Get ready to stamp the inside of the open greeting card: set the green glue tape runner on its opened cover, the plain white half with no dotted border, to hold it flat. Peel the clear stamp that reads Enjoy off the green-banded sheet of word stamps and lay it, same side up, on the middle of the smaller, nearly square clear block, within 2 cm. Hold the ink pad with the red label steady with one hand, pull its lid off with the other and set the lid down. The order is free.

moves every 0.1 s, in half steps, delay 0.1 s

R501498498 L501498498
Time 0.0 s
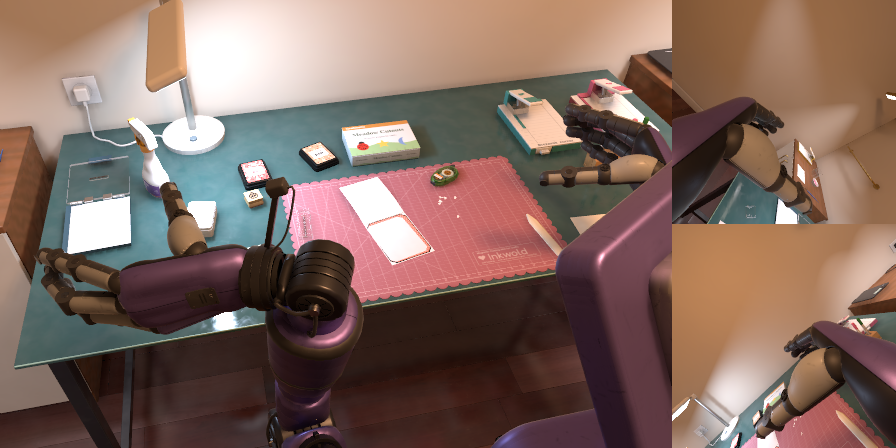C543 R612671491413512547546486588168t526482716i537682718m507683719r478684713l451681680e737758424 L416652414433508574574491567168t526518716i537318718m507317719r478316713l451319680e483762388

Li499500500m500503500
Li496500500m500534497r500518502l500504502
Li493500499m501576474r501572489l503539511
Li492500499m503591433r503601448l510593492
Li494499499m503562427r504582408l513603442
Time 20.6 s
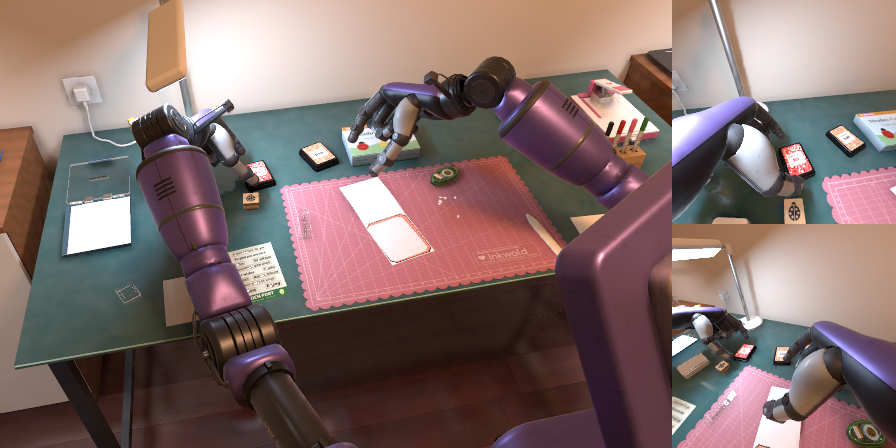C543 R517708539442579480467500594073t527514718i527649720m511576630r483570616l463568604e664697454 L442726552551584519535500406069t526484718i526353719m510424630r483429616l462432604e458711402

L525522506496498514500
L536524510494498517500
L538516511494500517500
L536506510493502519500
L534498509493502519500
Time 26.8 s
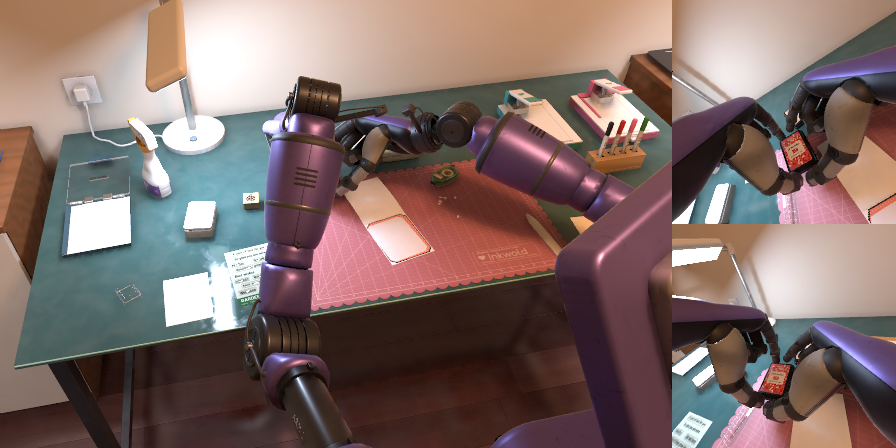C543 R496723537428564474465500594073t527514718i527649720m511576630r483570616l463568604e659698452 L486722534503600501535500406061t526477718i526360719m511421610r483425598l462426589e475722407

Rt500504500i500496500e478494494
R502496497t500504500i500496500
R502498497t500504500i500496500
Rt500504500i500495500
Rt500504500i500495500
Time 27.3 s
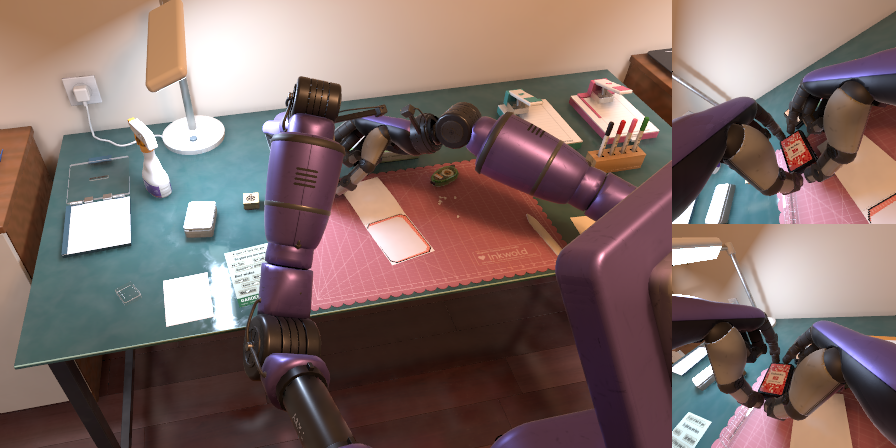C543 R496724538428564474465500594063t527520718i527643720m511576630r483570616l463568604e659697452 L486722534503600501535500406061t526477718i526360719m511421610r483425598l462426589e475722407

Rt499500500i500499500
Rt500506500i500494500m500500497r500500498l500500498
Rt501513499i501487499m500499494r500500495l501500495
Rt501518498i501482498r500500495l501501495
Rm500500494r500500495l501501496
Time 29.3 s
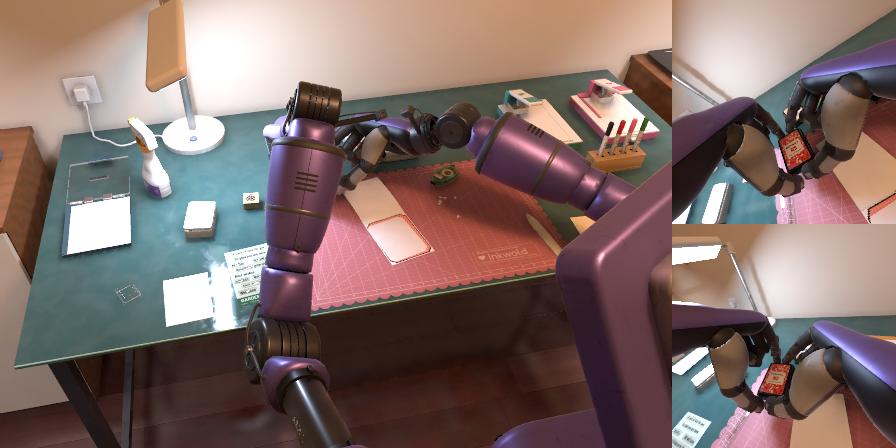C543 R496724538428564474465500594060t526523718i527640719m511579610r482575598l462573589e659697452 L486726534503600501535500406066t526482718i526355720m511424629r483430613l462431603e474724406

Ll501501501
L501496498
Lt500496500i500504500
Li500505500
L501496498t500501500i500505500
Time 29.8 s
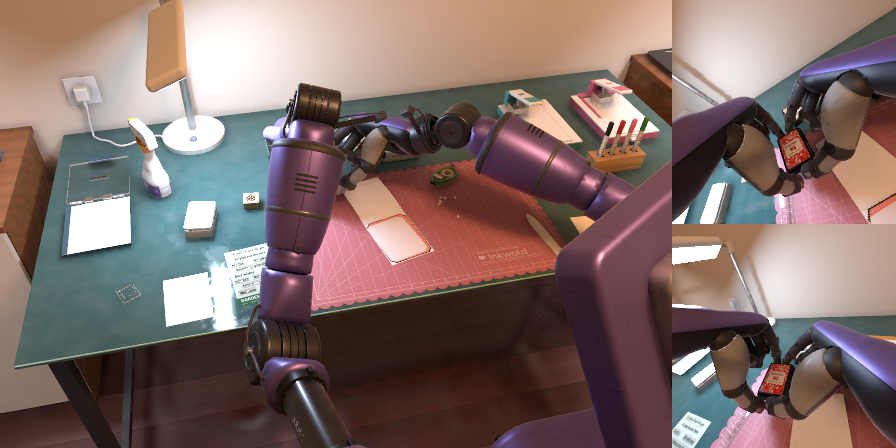C543 R496724538428564474466500594060t526523718i527640719m511579610r482575598l462573589e659697452 L486726534503600501535500406064t526481718i526357720m511424630r483429615l463432604e474724406

Lt500498500i501502500
Lt500492499i501507499m500500496r500500496l500499497
Lt500486499i501511499m500501494r500500495l501499495
Lt501486499i501512499m500501494r500500495
Lt501485499i501514499m500500494r500500495l501499496
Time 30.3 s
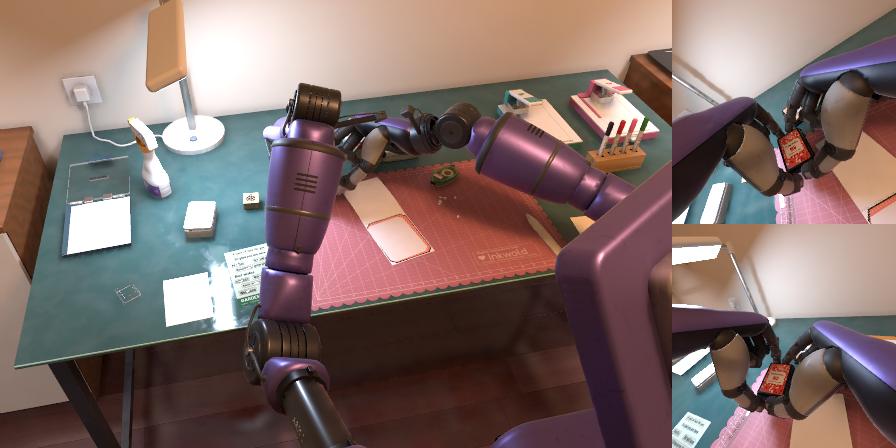C543 R496724538428564474466500594060t526523718i527640719m511579610r482575598l462573589e659697452 L486726534503600501535500406061t526479718i526358719m511425625r483429611l463431600e474724406

Lm500500494r499499495l501499496
Lm500500495r499499495l501499496
Lm500500495r500499495l500499496
Lm500500495r500499495l500499496
Lm500499495r500499495l500499496
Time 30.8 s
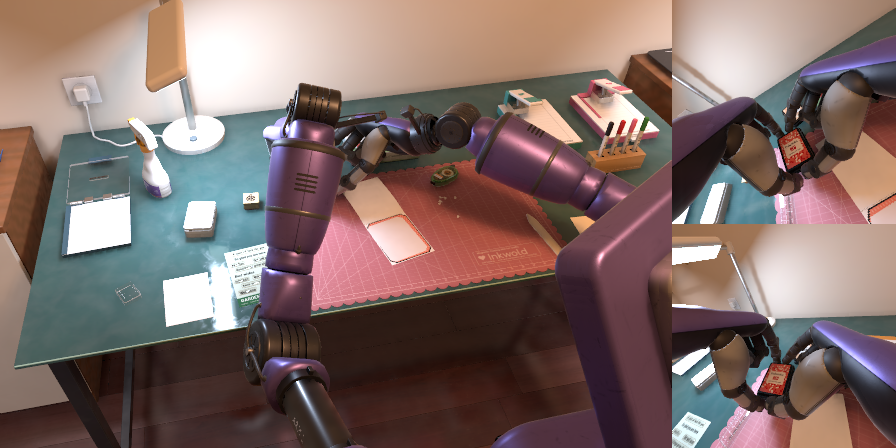C543 R496724538428564474466500594060t526523718i527640719m511579610r482575598l462573589e659697452 L486726534503600501535500406061t526479718i526359719m511424616r483429603l462429594e474724406

hold
Lm500498497r499498497l500499497
hold
hold
R503492495e480492495 Lm500499499r499497499
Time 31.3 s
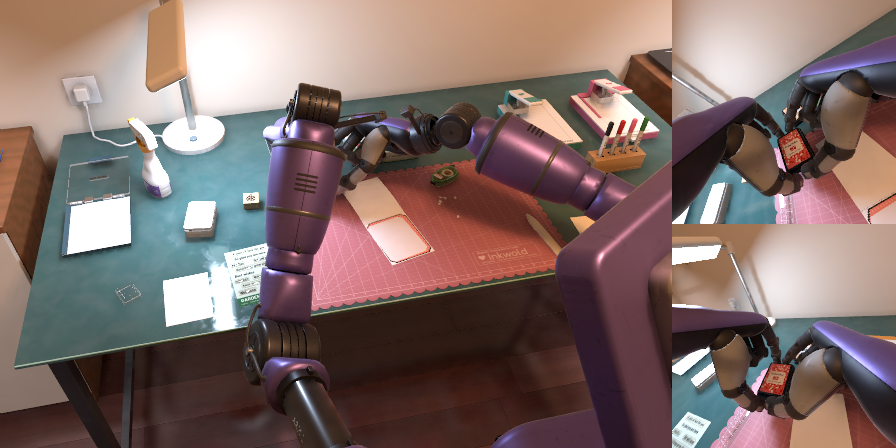C543 R496724538428564474466500594060t526523718i527640719m511579610r482575598l462573589e659697452 L486726534503600501535500406062t526479718i526359719m511422610r483427598l462427589e474724406

R503488495e479486496
R502480497e478484494
R504474498e475484494
R513470501e482486496
R527474505e492496498
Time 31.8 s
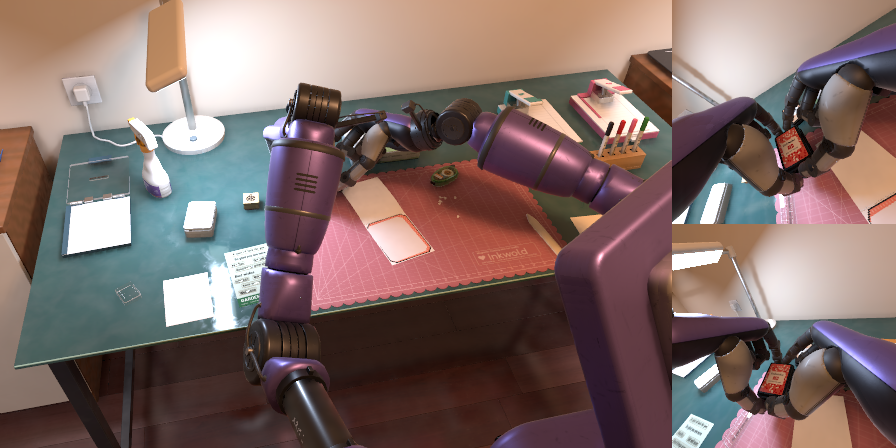C543 R496720538428564474466500594060t526523717i527640719m511579610r482575598l462573589e660692453 L486726534503600501535500406063t526479718i526359719m511421609r482425598l461427589e474724406

R542474512
R552480511
R554488488502498497500
R545494457501498494500 L498496499
R525498421501496494500e544506508 L483492508500500504500
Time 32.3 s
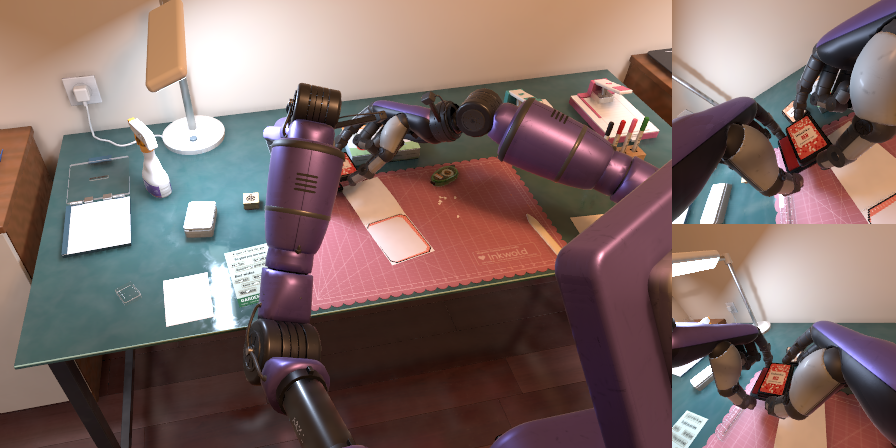C543 R508717538429566475466499594060t526523717i527640719m511579610r482575598l462573589e671690456 L486726534503600501535500406063t526479718i526359719m511421609r482425598l461427589e475724406

R508506399500496493500e532502505 L465490523499500506500
R497512390499494490500e519506500 L448492539498500508500
R495512389499492490500e507506500 L436490548499500509500
R496512387499492490500e504502500 L427486554502500513500
R497514390499492490500t502519498i501481498 L419484556502500515500
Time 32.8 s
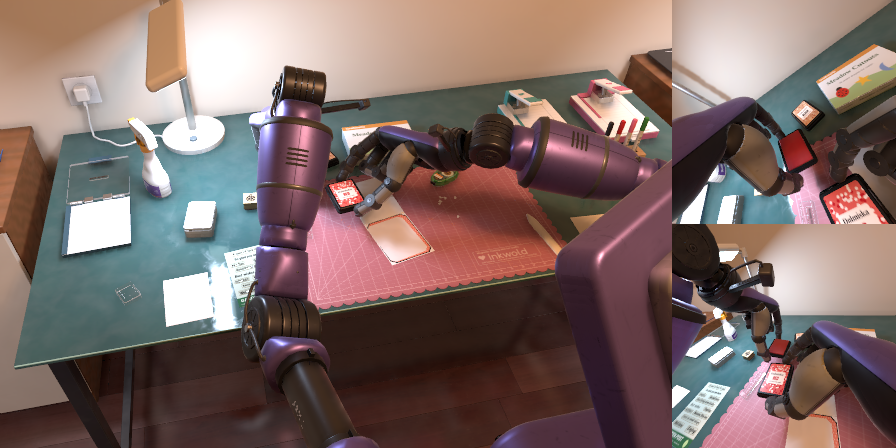C543 R509719512431569478467497594060t526523717i527640719m511579610r482575598l462573589e687688458 L473725543497600495534496406063t526479718i526359719m511421609r482425598l461427589e475713410

R496516392497492489500 L413492550506500518500
R497516397497492489500e491504499 L411496539508498517500
R495520408497492489500e487504499 L418506520511498516500
R495526424499492490500e482508498 L426512506511500516500
R496540449498492492500 L443528501511500513500
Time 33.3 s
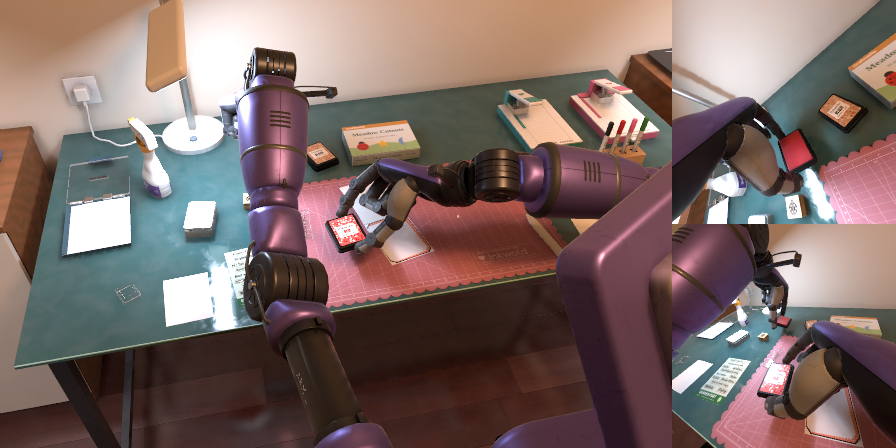C543 R509723486435573479466497594060t527523718i526640719m511579610r482575598l462573589e690687458 L451724554487599490534494406063t526479718i526359719m511421609r482424598l461427589e478690415

R497546470498494492500 L462540498
R500542488 L482538496506498506500
R500528493 L491526495
R501512494498496499500 L500510496
R502502497
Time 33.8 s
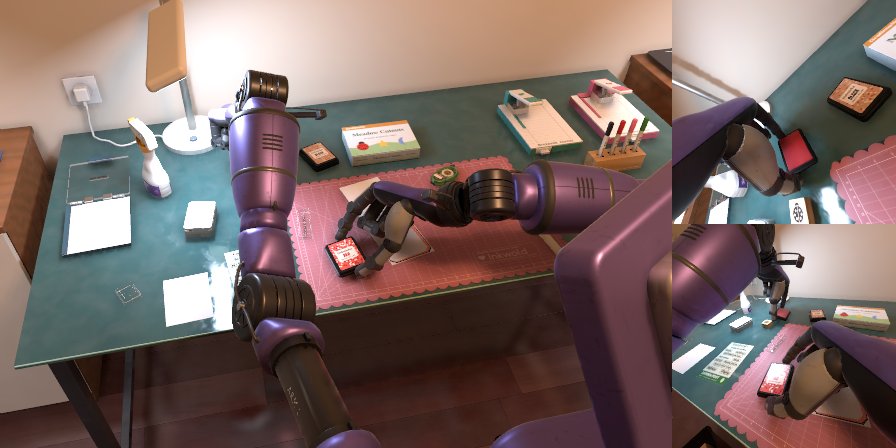C543 R509733481439576477464499593060t527523718i526640719m511579610r482575598l462573589e688691458 L443733554482598493535500406063t526479718i526359719m511421609r482424598l461427589e473700412

hold
hold
hold
hold
hold
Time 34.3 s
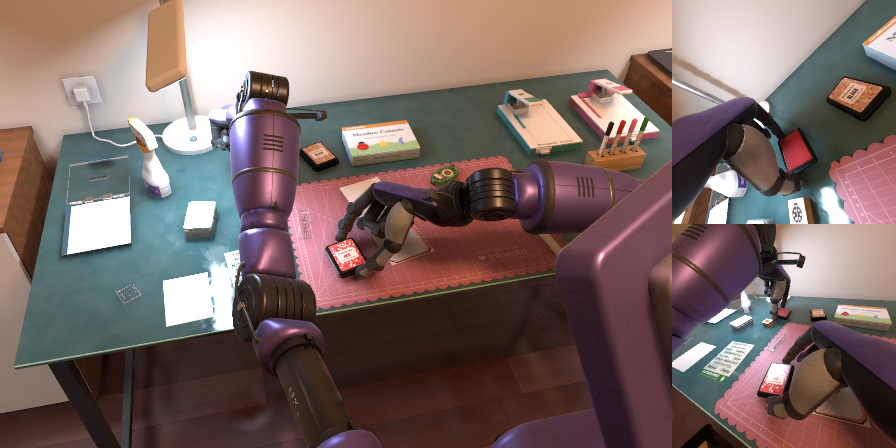C543 R509733481439576476463500593060t527523718i526640719m511579610r482575598l462573589e688691458 L443733554482598493535500406063t526479718i526359719m511421609r482424598l461427589e473700412

R499500497
hold
hold
hold
hold
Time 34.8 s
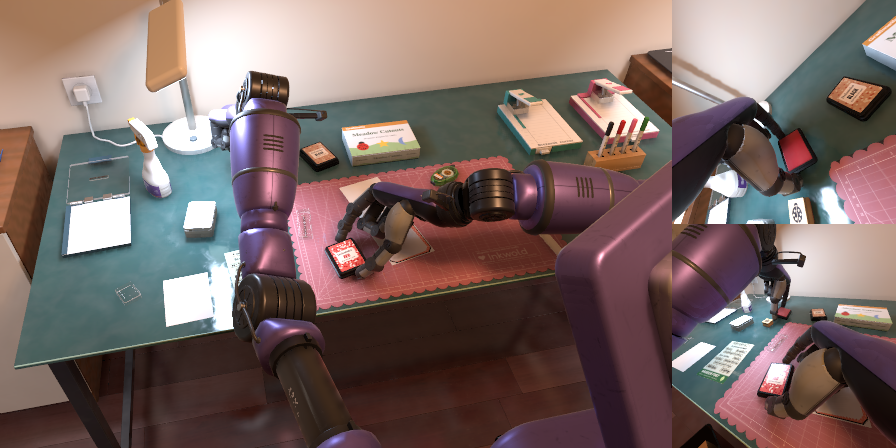C543 R509733480439576476463500593060t527523718i526640719m511579610r482575598l462573589e688691458 L443733554482598493535500406063t526479718i526359719m511421609r482424598l461427589e473700412

Rt500509499i501490499 Lt500493500i500507500
R501498498t499500500i500499500l500500501 Lt499500500i500501500l500500501
Rt500499500i500502500l500500501 Lt500501500i500499500l500500501
Rt500498500i500503500l501500500 Lt500502500i500497500l501500500
Rt500497500i500504500l501500500 Lt500503500i500496500l501500500
Rt500496500i500504500m500499505r500499503l501499503 Lt500504500i500496500
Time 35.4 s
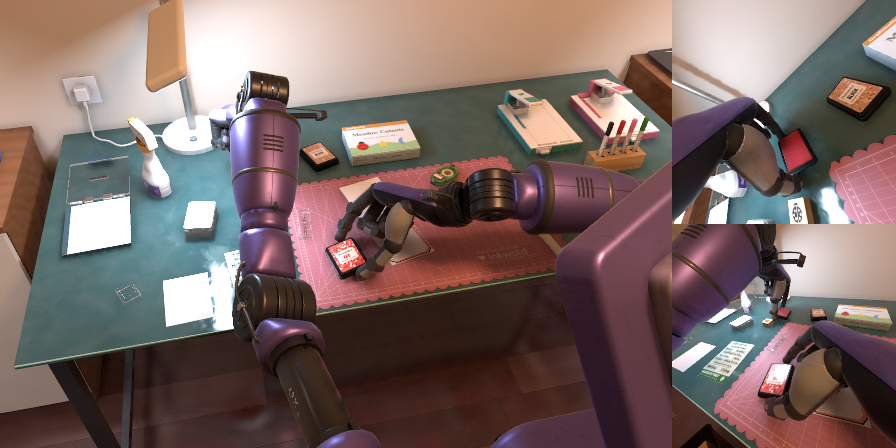C543 R509733481439576476463500593064t527521718i526643719m511579610r482575598l461573589e688691458 L443733554482598493535500406066t526481718i526356719m511421609r482424598l461427589e473700412

Rt500498500m500499510r500500506l502495505 Lt500502500m500502506r500503504l501502503
Ri500501500m500499510r500499508l501498505 Lm500501510r500502505l501502504
Rm500500510r500498505l502496506 Lm500501510r501503511l501503510
Rm500499509r501495508l500499508 Lm500500511r501501508l500501507
Rm500498507 Lm500501509r501501504l500500503
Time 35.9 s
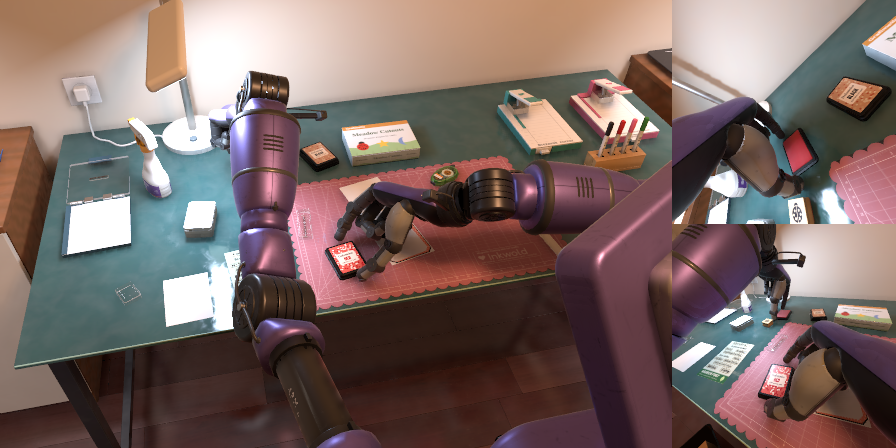C543 R509733481439576476463500593068t527518717i526646719m511578624r482573607l463568597e688691458 L443733554482598493535500406070t526484718i526353719m511423620r483428607l461431597e473700412

Rm500499504r501498505l500501505 Lm500501507r500500504l501500503
Rr499500503l501500503
R502486497t500509500i501492500m500500501r499501503 L502486497t500492500i500509500m500500502r499501506l502501505
R500466496t500513500i501488500e493484500 L502468497t500488500i500512500
R507448504502498497500t500512500i500488500 L505450491500502500500t500489500i500512500
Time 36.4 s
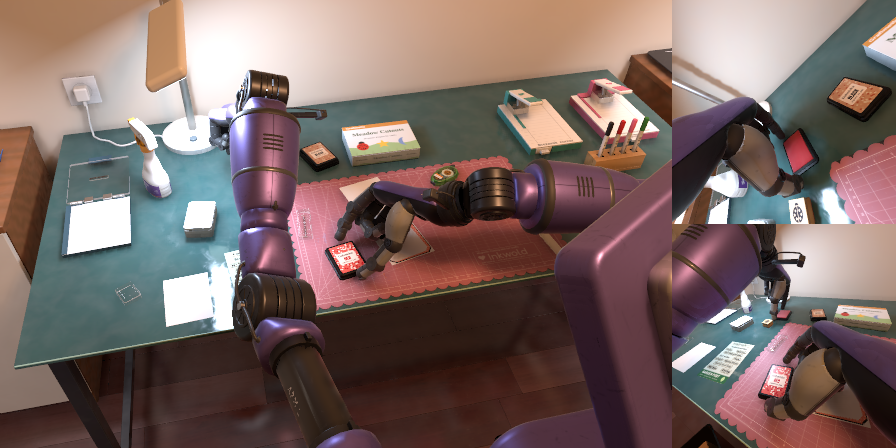C543 R509732481439576476463500593060t527523718i526641719m511576629r483570615l462568604e688691458 L443732554482598493535500406062t526479718i526358719m511424630r483429614l463431603e473700412

R518440520505494491500t500509496i500488492 L513440482501506498500t500490500i500512493
R535450542506490490500t500509491i501488485 L517452468499514497500t500491494i501512487
R551468562506490490500t500507489i500495491 L518470455498526496500t500491490i502513481
R565484575505492491500t500503493i501497491e532492501 L515486441497534493500t501493487i501504491
R569490579504492493500t499500498e532500501 L516492428494536491500t500498495i501503493
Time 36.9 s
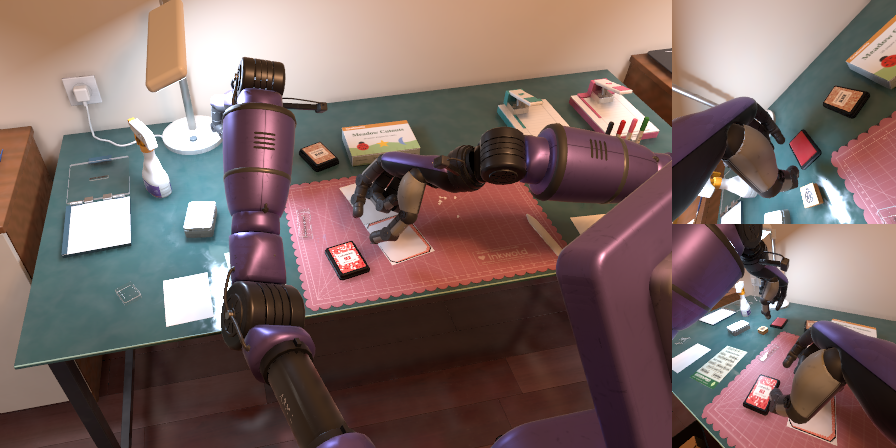C543 R518721491447581476457498590034t527539707i527624707m511576630r483570615l462568604e691680458 L447720547481598498520502402033t526462710i528381701m511424630r482429616l463431604e468701409

R567490578506494494500t501503494e528506501 L516494421492536490500t500500499i501502497
R567492578507494493500t500504497i499499502l501500499e519508500 L516496421490536489500t501497496
R567494578508494491500t500506497i500496501m500500496r500501497l501501497e514508499 L515502422488536488500t502494489
R567494578507494493500t500501497i500500499m500500501r500500501l501500500e509508501 L514504424486536489500t502494491
R566496576507494493500t501500500i500499498m500500501r500500501l501500500 L515504425486536489500
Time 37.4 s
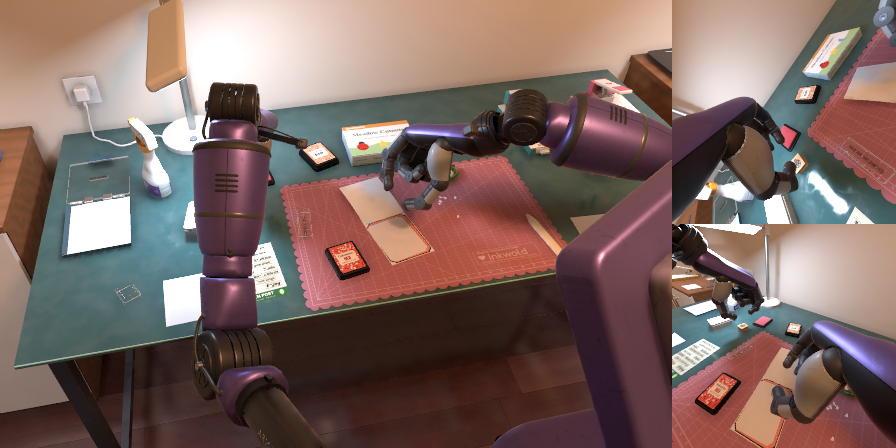C543 R534720510454586476450498587029t527543703i528620703m511576628r483571615l463569603e700678458 L451719528483598504489502401027t528457700i529382698m511424630r482429616l463431604e454718397

R568494577508494491500t501502500i501497498m500500497r500500497l500500497 L514502427487536490500t499500504i500502500m500500499r500500499
R566492576508494491500t500499500i500501500m500500501r500500501l500500501 L514500424487536490500t499498503i500505498m500500496r500500496l500500497
R565492577508494491500t500499498r500500502 L514500424487536490500t501498498i499500500m499500500r500501500l500500501e484498488
R564496576507496493500t500498498 L514502427490536489500t501499497i500498500m500500502l500500501e484500488
R563498574507496493500 L514504427490536489500t501500498r500500502l501500502e474494482
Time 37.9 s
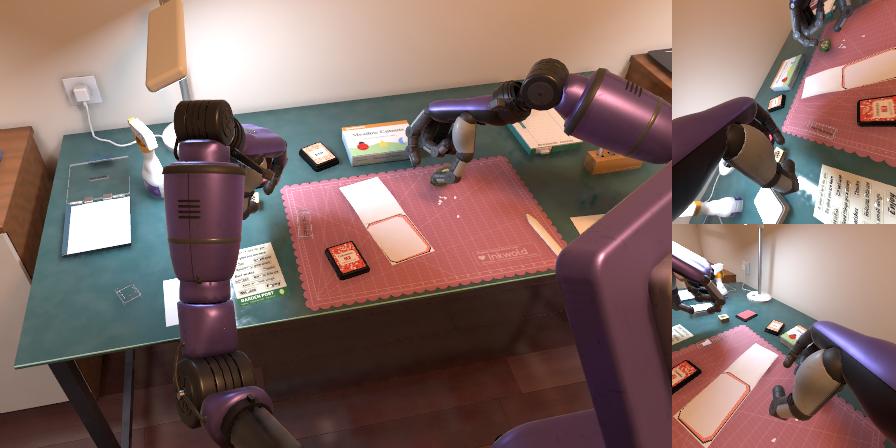C543 R555719534464591477442498581029t528543700i528621701m511576630r483570616l463568604e703678458 L456720506489599505453499412023t529453697i529384697m511424628r482430614l462431603e447725389

R560502567507496493500 L515502425489538491500t500500499e458482472
R552510560508496491500 L514500424489538491500e449472464
R540526546509498494500 L514500424490536489500e450472460
R524540529508500495500 L513502421493536489500e451474458
R512544512 L517504419493536489500e454478456
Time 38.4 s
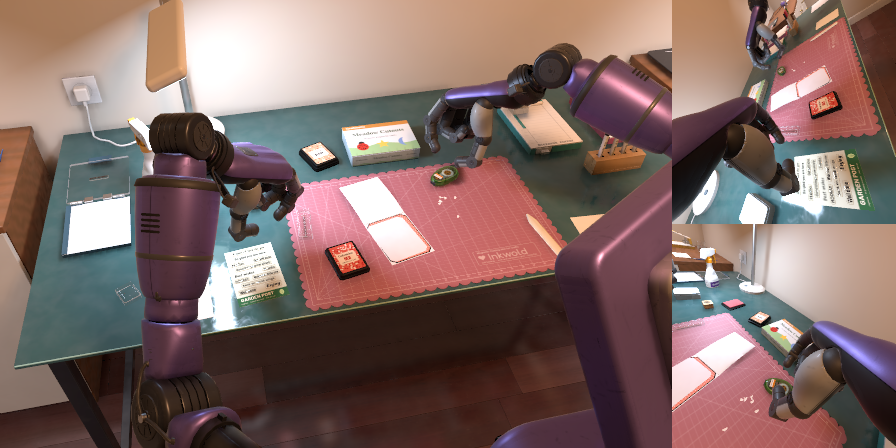C543 R569723551471593479437498578030t528543699i528621702m511576630r483570616l463568605e700678458 L461721486494600505425498434024t529453696i529382697m511424630r483430616l463431604e433723377

R502538501 L515508418493536489500e458478458
R498524496 L514514424491536488500e463476461
L511520436491536488500e471476471
L508528453493528489500e482486480
L506538464494516491500
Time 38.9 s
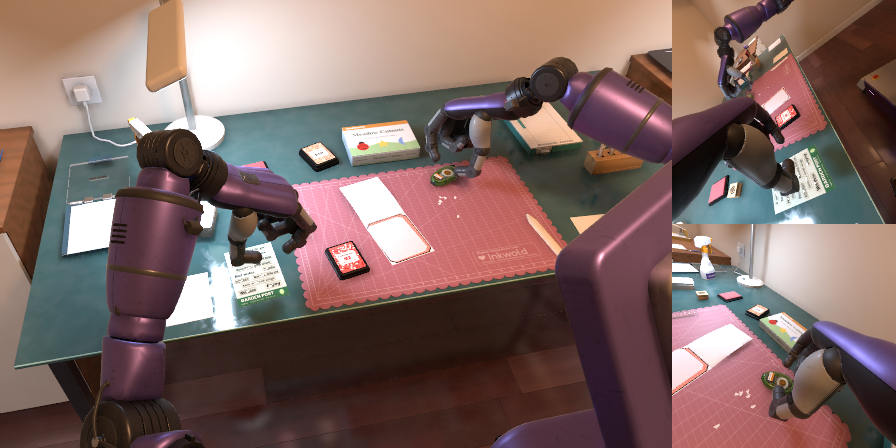C543 R569731552472594481438498578030t528543699i528621702m511576630r483570616l463568605e701682458 L466725468499600503407501464024t529453696i529382697m511424630r483430616l463431604e419717362

L503542476494506494500
L500542488
L499528497
L501512498
hold
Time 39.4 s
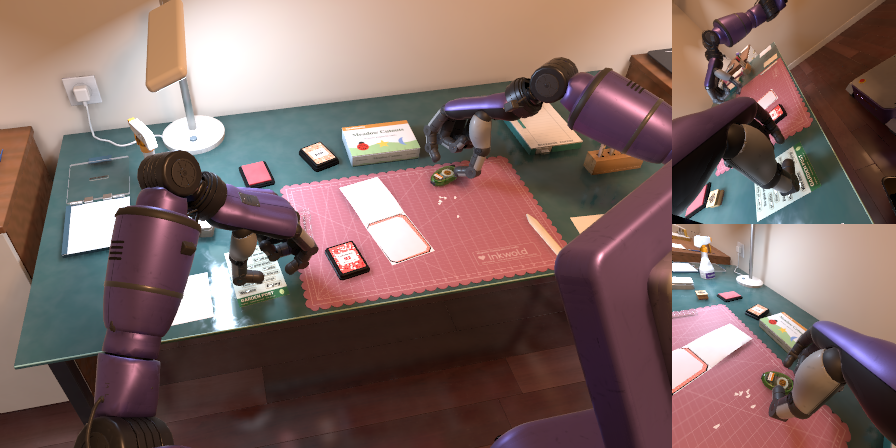C543 R569731552472594481438498578030t528543699i528621702m511576630r483570616l463568605e701682458 L466734464503600501405503468024t529453696i529382697m511424630r483430616l463431604e417720356

hold
hold
R502516497500502500500
R504530498499506502500
R504534498
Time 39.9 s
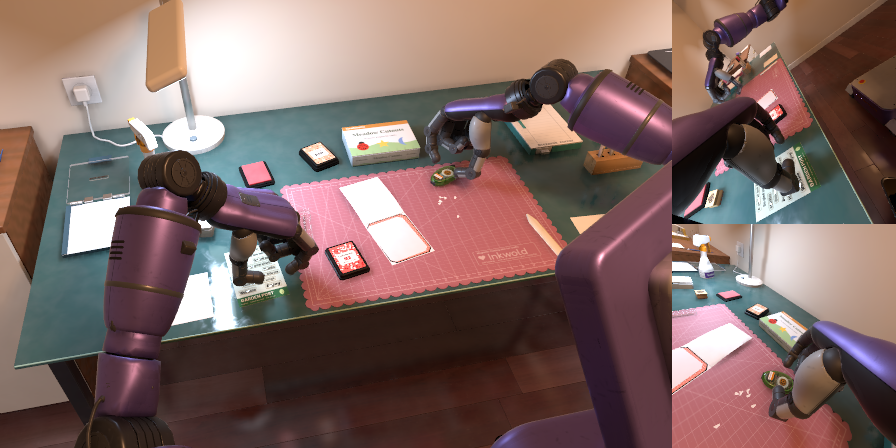C543 R570733552472594481439498579030t528543699i528621702m511576630r483570616l463568605e702682458 L466734463503600500405503468024t529453696i529382697m511424630r483430616l463431604e417720357

R501524498
R498508496
hold
R502498497
hold
Rt501503497i501496496
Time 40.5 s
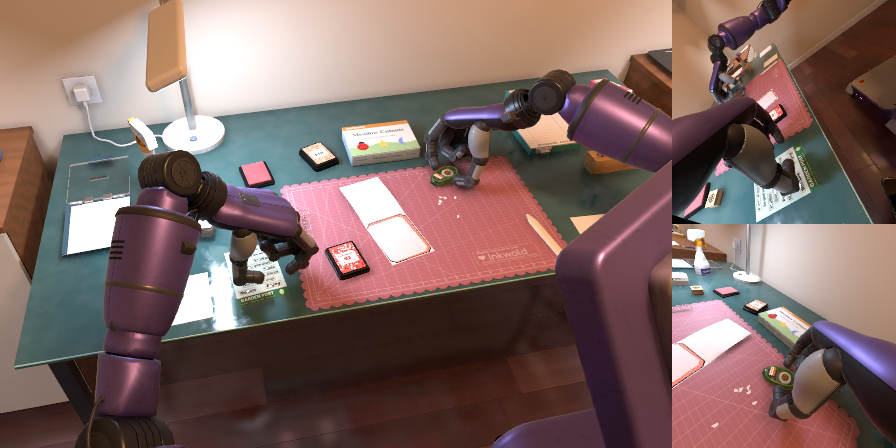C543 R570737552471594481440497580030t528543699i528621702m511576630r483570616l463568605e703686458 L467734463503600500405503468024t529453696i529382697m511424630r483430616l463431604e417720357

Rt501506496i501495496
hold
Rt500502499i500495500
Ri500495500
Ri501495500
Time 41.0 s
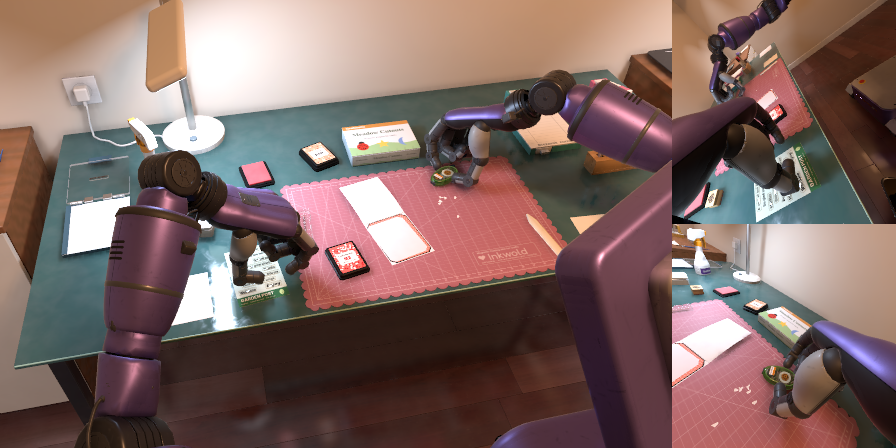C543 R570737552471594481440497580022t528548695i529616698m511576630r483570616l463568605e703686458 L467734463503600500405503468024t529453696i529382697m511424630r483430616l463431604e417720357

Rt500499501i500499499
Rt500502500i500497498m500500497r500500497l501500497
Rt501505499i501494497m500499494r500500495l501501495
Rt501506499r500500495
Rt501508497i501492498m500500494r500500495l501501496
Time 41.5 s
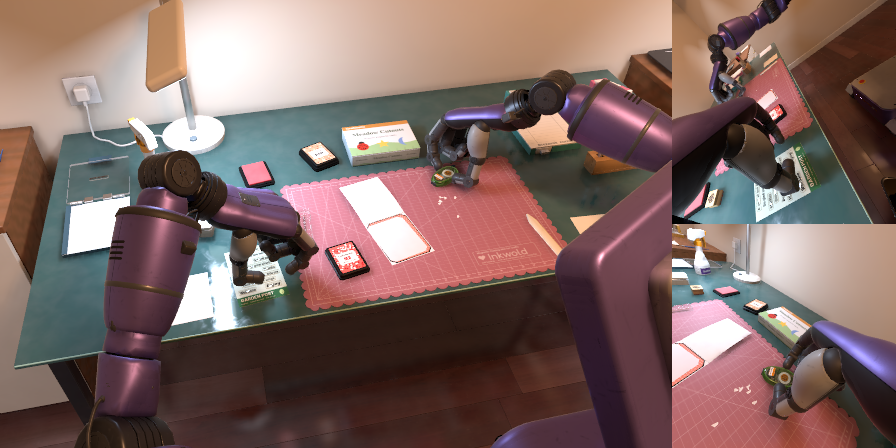C543 R570737552471594481440498580021t529547696i530613697m511575625r483570612l463569601e703686458 L466734463503600500405503468024t529453696i529382697m511424630r483430616l463431604e417720357

Rt501506498i501494499m500500494r500501495l501501496
Rt500504499i500496500m500500494r500501495l501501496
Rm500500495r500501495l500501496
Rm500501496r499501495l500501496
R499494497m500502497r499502497l500501497
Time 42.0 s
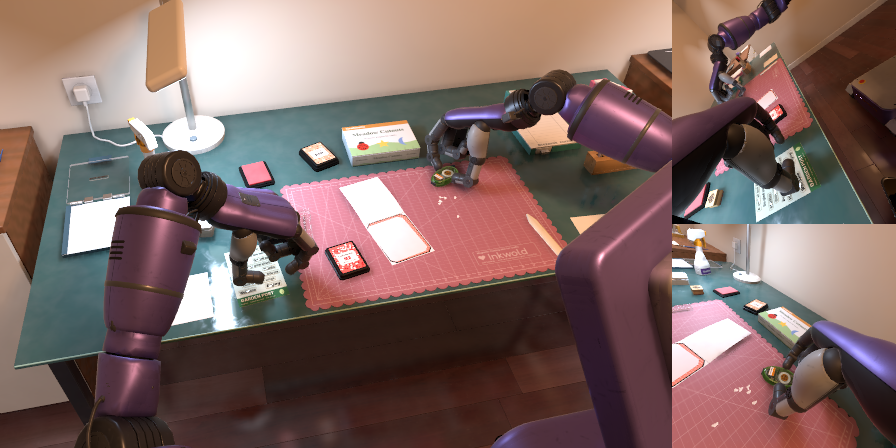C543 R570737552471594481440497580021t529547696i529613698m511575616r483571604l463571594e703686458 L466734463503600500405503468024t529453696i529382697m511424630r483430616l463431604e417720357

R498476496e471492501
R490456494
R470442484501498498500i501496498r500502499
R444446473t501505498i501495498m500501498r500502498l500500499
R419466464501498498500t501506498i501494498m500501497r499502497l500501498
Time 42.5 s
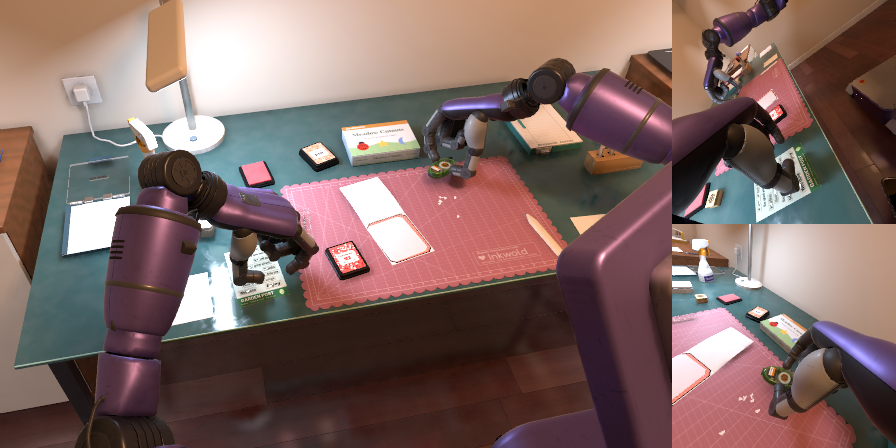C543 R567730551471594481440497580022t529547696i529613698m511577614r483573602l462572592e701681458 L467734463503600500405503468024t529453696i529382697m511424630r483430616l463431604e417720357

R403482459503498499500t501507498m500501497e407494499
R398490456503498499500i501493498r500501498l501501498e404496496
R397492454503498499500t500508498i501492497m500500499l501500499e402500492
R402494457502498501500m500500499e404504488
R406496459503498502500r499501499e411508485
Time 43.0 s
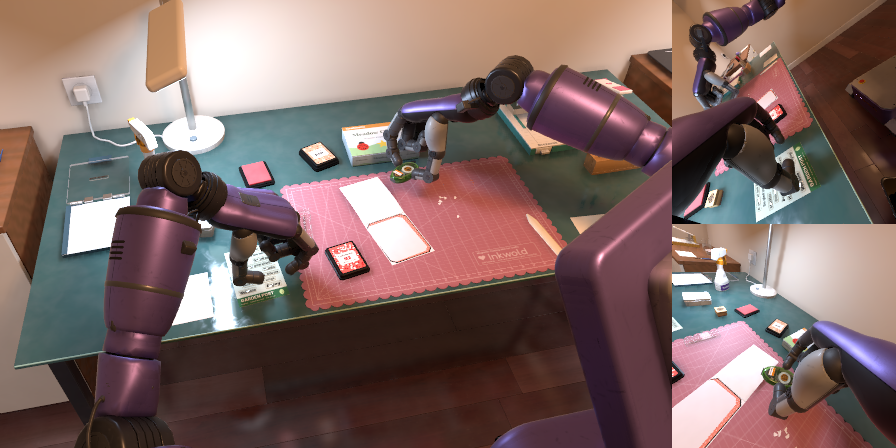C543 R540725540473594479437499578022t529547696i529612698m511578611r483575599l462573589e682676457 L466734463502600500405502468024t529453696i529382697m511424630r483430616l463431604e417720357

R417506463e419516486
R431520467503500502500e433522487
R455534477
R475540487
R493534493
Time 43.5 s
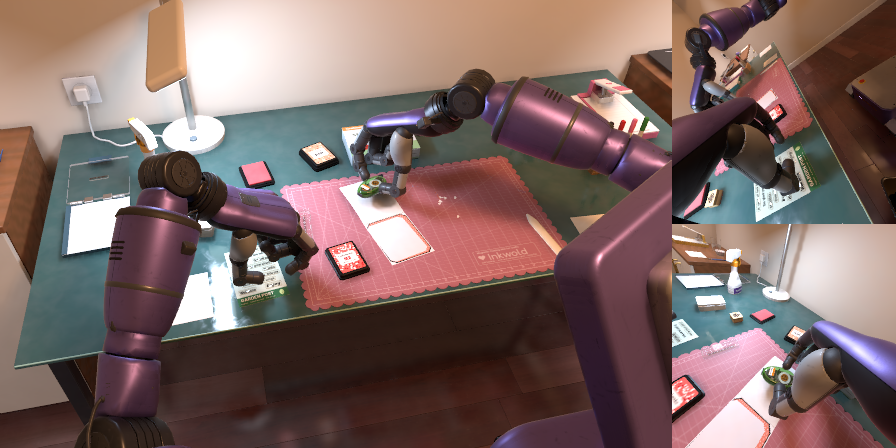C543 R522731533474594479436499577022t529547696i529612698m511579610r482575598l462573589e665676455 L466735463503600500405503468024t529453696i529382697m511424630r483430616l463431604e417720357

R499524495
R501514498
Rt501506498i501495498
R502498497t501504499i501497499
Rm500500502r500499501l501499501
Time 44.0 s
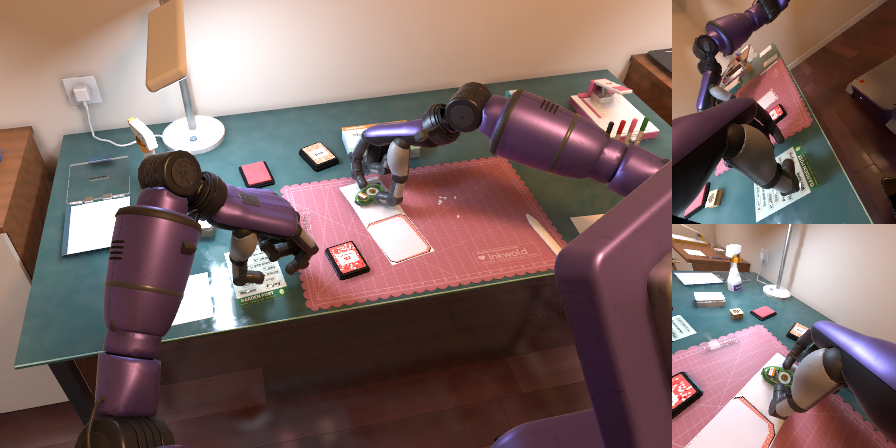C543 R521736532472594480436498577022t529547696i529612698m511579610r482575598l462573589e666680455 L466734463503600500405503468024t529453696i529382697m511424630r483430616l463431604e417720357

Rt500503499
Rt500501500i500499500m500500501r500501500l500500501
Rt500499500i500501500m500500498r500501499l500501499
Rt499498500i499502500
Rt499496500i499503500m500500499
